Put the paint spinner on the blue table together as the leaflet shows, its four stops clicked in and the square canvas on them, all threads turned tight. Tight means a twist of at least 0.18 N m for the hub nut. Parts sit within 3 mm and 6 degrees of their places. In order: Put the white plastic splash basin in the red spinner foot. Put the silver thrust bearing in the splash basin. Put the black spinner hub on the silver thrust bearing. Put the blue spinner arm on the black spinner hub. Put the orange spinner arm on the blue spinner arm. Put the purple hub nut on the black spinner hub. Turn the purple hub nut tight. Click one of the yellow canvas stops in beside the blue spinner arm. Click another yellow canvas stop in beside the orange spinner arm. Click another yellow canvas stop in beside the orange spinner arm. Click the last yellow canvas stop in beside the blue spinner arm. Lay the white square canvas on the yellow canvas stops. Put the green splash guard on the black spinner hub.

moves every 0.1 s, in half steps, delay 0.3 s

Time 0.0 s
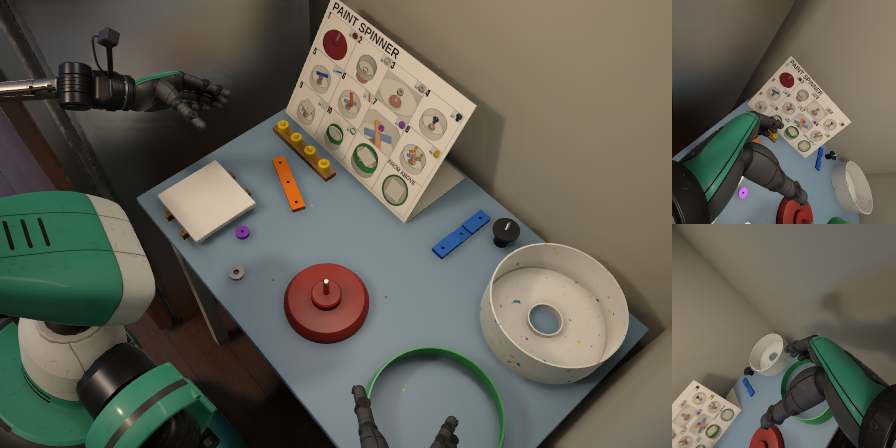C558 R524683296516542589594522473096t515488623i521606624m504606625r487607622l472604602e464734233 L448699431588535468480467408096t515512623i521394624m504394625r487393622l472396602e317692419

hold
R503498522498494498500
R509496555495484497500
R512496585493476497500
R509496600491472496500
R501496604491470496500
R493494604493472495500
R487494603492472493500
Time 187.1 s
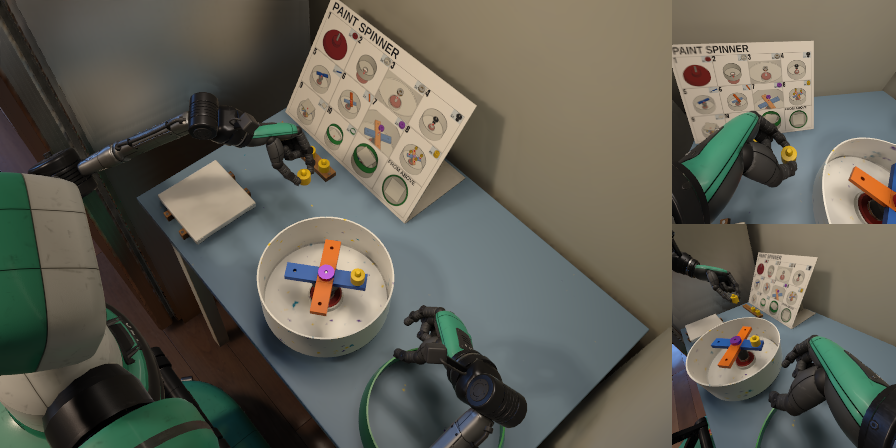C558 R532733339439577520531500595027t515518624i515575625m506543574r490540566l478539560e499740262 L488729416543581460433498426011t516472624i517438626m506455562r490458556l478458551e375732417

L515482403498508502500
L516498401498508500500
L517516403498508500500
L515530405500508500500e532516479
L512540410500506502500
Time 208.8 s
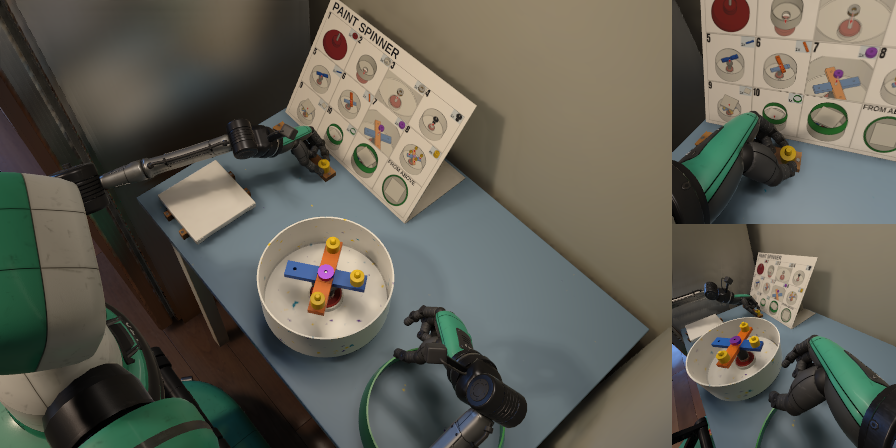C558 R532733339439577520531500595027t515518624i515575625m506543574r490540566l478539560e499740262 L495768455556580480466500406011t515473625i515435626m506457574r490460566l479461560e379737413

Li503521493m500500497r500500497
L500498498m500500497r500500497l501500497
L500490498m500500497r500500497e497492507
L500482500t502481494m500500497r500500497l500499498
L500474500m500500497r500500497l500500498
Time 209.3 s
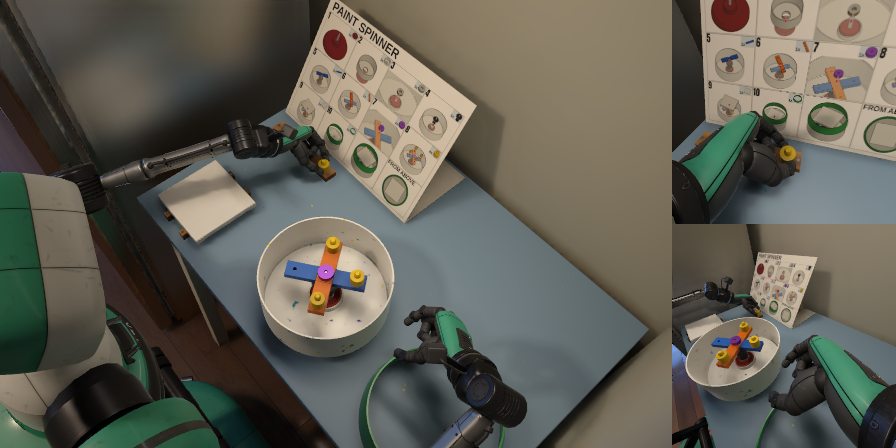C558 R532733339439577520531500595027t515518624i515575625m506543574r490540566l478539560e499740262 L495768455556580480466500406009t515471624i515437626m506456571r490460562l479461556e379737413

L500472500
L500474500m500500497r500499498l500499498
L498482500
L498490500m500500497r499499498
L500496500
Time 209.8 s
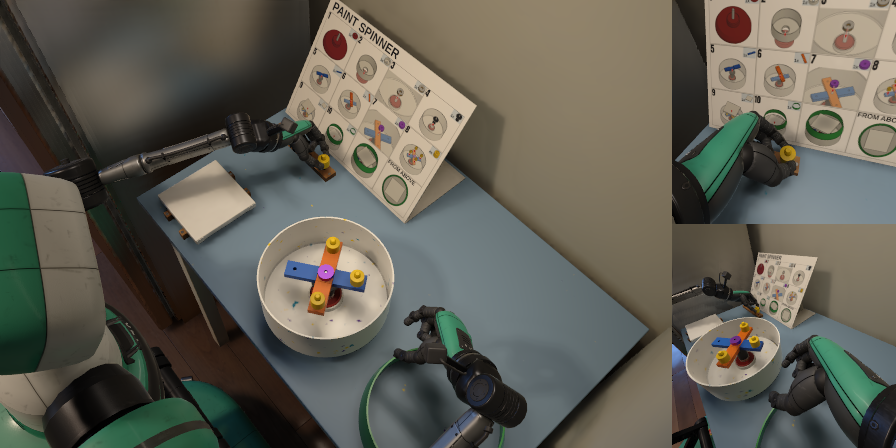C558 R532733339439577520531500595027t515518624i515575625m506543574r490540566l478539560e499740262 L495762455556580480467500406010t515471624i515437626m506456566r491460558l479461553e379734415

Lm500499498r499499499l500499499
hold
L502494498500502500500
L508468490500506500500r500498499
L516438480500512500500
L523416473500516500500
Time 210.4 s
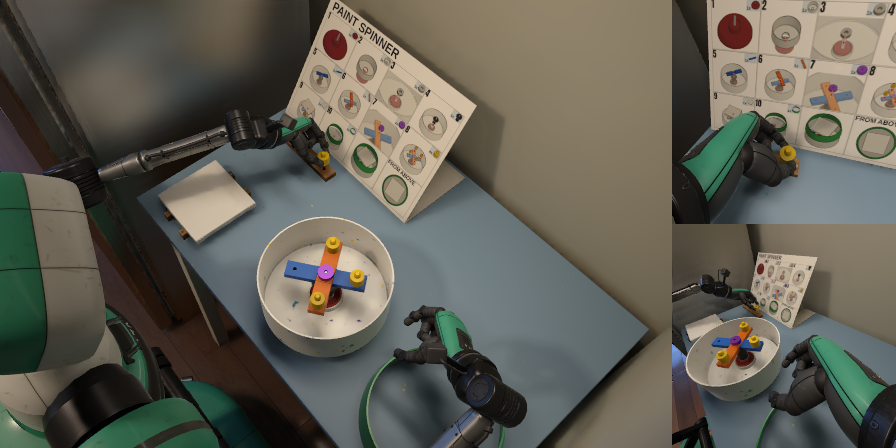C558 R532733339439577520531500595027t515518624i515575625m506543574r490540566l478539560e499740262 L495761455556580480466500406010t515471624i515437626m506455563r490459556l478459551e379734415

L526408466500518500500
L525408452500522500500
L518420437500528500500
L508442419500530500500
L499464406500532500500e497492507
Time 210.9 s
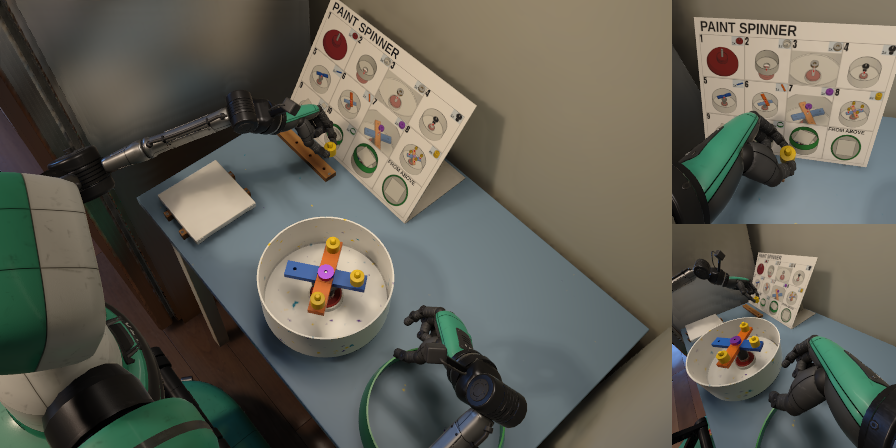C558 R532733339439577520531500595027t515518624i515575625m506543574r490540566l478539560e499740262 L500742448553580473454500411010t515471624i515437626m506455563r490457556l478459551e384728419

L493484399500532500500
L487496397500532500500
L484500395500532500500
L480502396500530500500
L475506399500528502500
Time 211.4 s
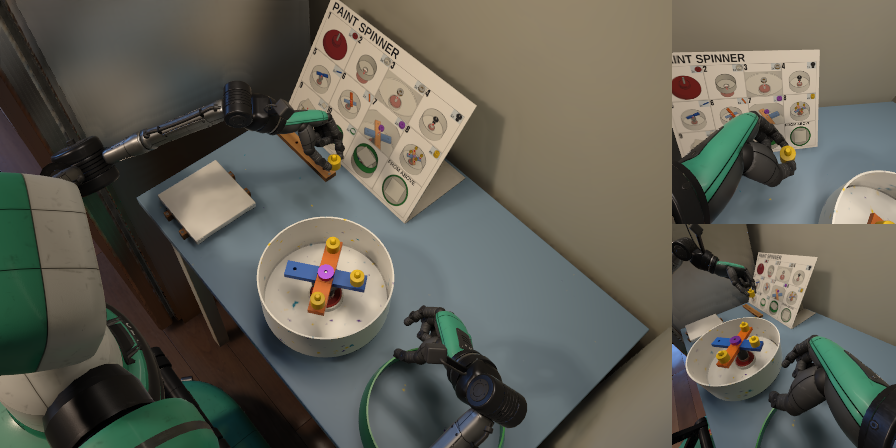C558 R532733339439577520531500595027t515518624i515575625m506543574r490540566l478539560e499741262 L501731423544580460431501427010t515471624i515437626m506455563r490457556l478459551e384727420

L469510400500524502500
L462514404500522500500
L457516409498520500500
L459514421498516500500
L466512436500512500500
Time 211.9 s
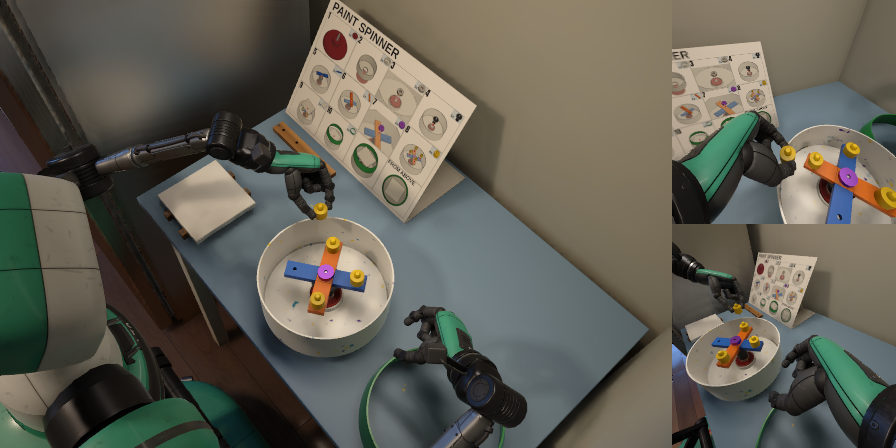C558 R532733339439577520531500595027t515518624i515575625m506543574r490540566l478539560e499740262 L493732395532581451416501446010t515471624i515437626m506455563r490457556l478459551e380731417

L478508455500508500500
L486506474
L494504489498502500500
hold
L500498500500502500500
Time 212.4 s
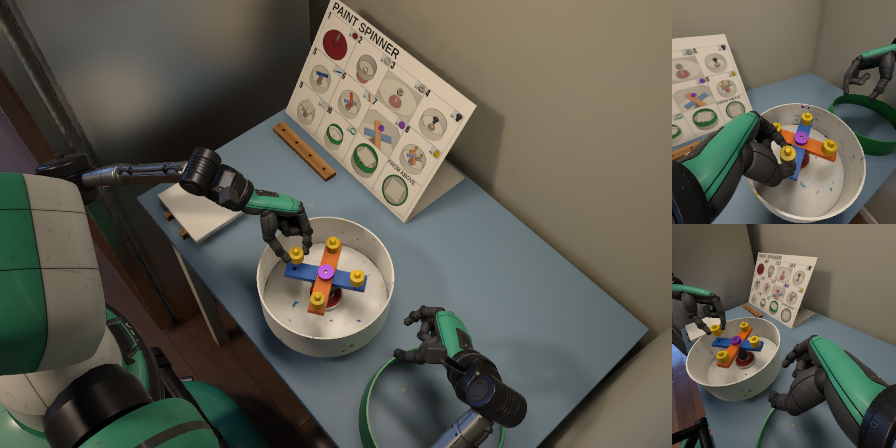C558 R532733339439577520531500595027t515518624i515575625m506543574r490540566l478539560e499740262 L484735378526581448410501456010t515471624i515437626m506455563r490457556l478459551e375733416

hold
hold
hold
hold
L500506500500500502500
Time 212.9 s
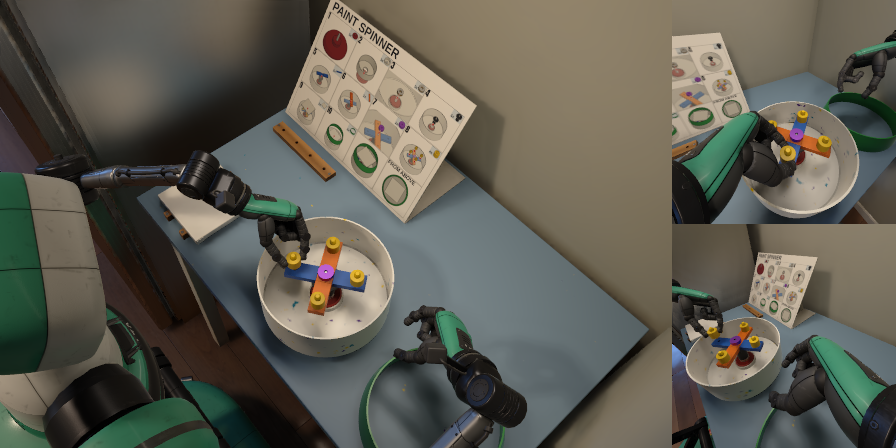C558 R532733339439577520531500595027t515518624i515575625m506543574r490540566l478539560e499740262 L484736377526581447409501457010t515471624i515437626m506455563r490457556l478459551e375733416

L502514500
L502514500
L500508500
L498506500
L500508500
L500508500
L500508500
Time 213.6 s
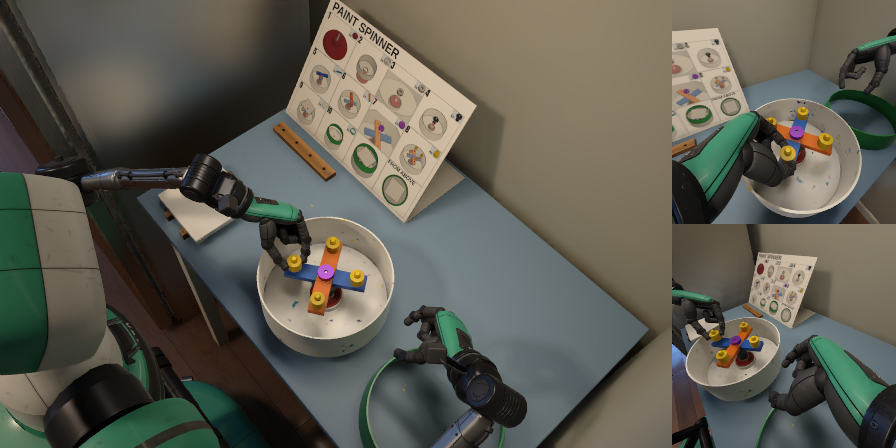C558 R532733339439577520531500595027t515518624i515575625m506543574r490540566l478539560e499740262 L484738377525581447409500458010t515471624i515437626m506455563r490457556l478459551e374734415

hold
hold
hold
L500502500t503472489i506529487
L500506498t504467486i507533484
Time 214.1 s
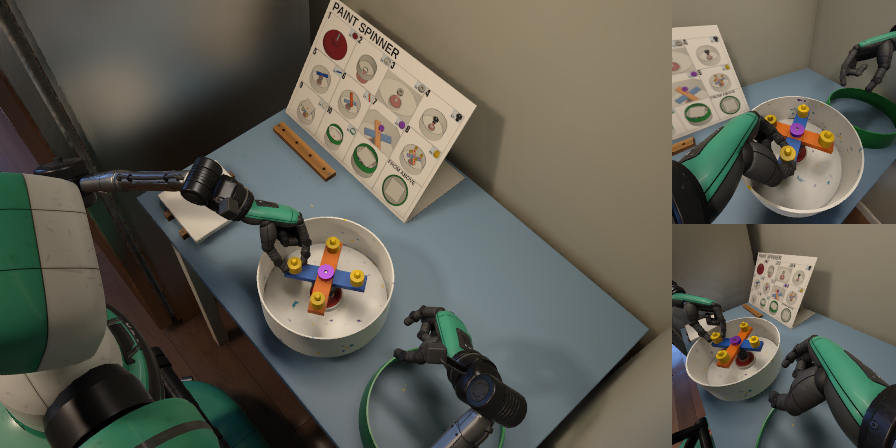C558 R532733339439577520531500595027t515518624i515575625m506543574r490540566l478539560e499740262 L484740377525581447409500458010t515471624i515437626m506455563r490457556l478459551e374735415

L498512498t504466485i507535483
L498516500
L500520500
L502524500
L502524500
hold
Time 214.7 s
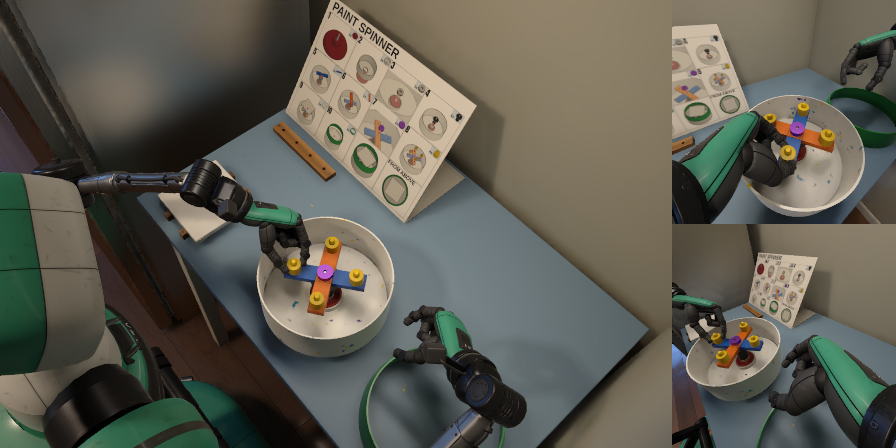C558 R532733339439577520531500595027t515518624i515575625m506543574r490540566l478539560e499740262 L484741377526581447409501458009t516471624i515437625m506455563r490457556l478459551e373735414

L502510500e503496504
L502498500
L502490498
L502484498500500502500
L500486498
